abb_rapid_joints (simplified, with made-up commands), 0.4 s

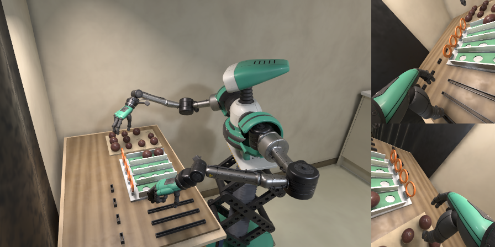R joints 69 30 -35 69 72 -72 -29, 669 -164 997, 11 13 -99, 65 74 17, 70, tips 15 4 124, 24 89 125, 6 89 125, -10 40 66, -21 39 60. L joints 86 98 -79 118 91 -46 0, 465 379 978, 9 -3 -100, -94 34 -10, 71, tips 14 -4 125, 24 -90 126, 7 -89 125, -10 -40 66, -21 -39 59. Torso joints 242. Base. Camera 501 1096 1681, -13 -88 -45, -99 12 4
T_ROB_R: MoveAbsJ [69.3,29.5,-34.9,68.7,72.0,-72.4,-29.0], v10, fine, tool0;
T_ROB_R: g_MoveTo 69.9;
T_ROB_R: Set_thumb [14.7,4.3,124.2];
T_ROB_R: Set_index [24.0,89.2,125.3];
T_ROB_R: Set_middle [5.8,89.2,125.5];
T_ROB_R: Set_ring [-9.9,40.1,66.0];
T_ROB_R: Set_little [-21.1,38.8,60.1];
T_ROB_L: MoveAbsJ [85.9,98.4,-79.2,117.6,91.3,-46.1,-0.4], v10, fine, tool0;
T_ROB_L: g_MoveTo 70.8;
T_ROB_L: Set_thumb [14.5,-3.7,124.7];
T_ROB_L: Set_index [24.1,-89.6,125.7];
T_ROB_L: Set_middle [6.7,-89.5,125.1];
T_ROB_L: Set_ring [-9.6,-39.9,65.7];
T_ROB_L: Set_little [-21.4,-39.0,59.3];
Set_torso [241.8];
Set_base [0.0,0.0,0.0];

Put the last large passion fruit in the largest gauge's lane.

T_ROB_R: MoveAbsJ [74.5,20.6,-36.1,48.0,71.3,-66.7,-40.4], v300, fine, tool0;
T_ROB_R: g_MoveTo 70.0;
T_ROB_R: Set_index [23.9,89.4,125.3];
T_ROB_R: Set_middle [5.8,89.3,125.5];
T_ROB_R: Set_ring [-10.0,40.2,66.1];
T_ROB_R: Set_little [-20.8,38.8,60.0];
T_ROB_L: MoveAbsJ [85.9,98.5,-79.2,117.7,91.4,-46.1,-0.4], v10, fine, tool0;
T_ROB_L: g_MoveTo 70.9;
T_ROB_L: Set_thumb [14.7,-3.4,124.5];
T_ROB_L: Set_index [24.0,-89.7,125.7];
T_ROB_L: Set_middle [6.6,-89.5,125.1];
T_ROB_L: Set_ring [-9.7,-40.1,65.0];
T_ROB_L: Set_little [-20.8,-39.1,58.4];
Set_base [-0.1,-0.1,0.0];
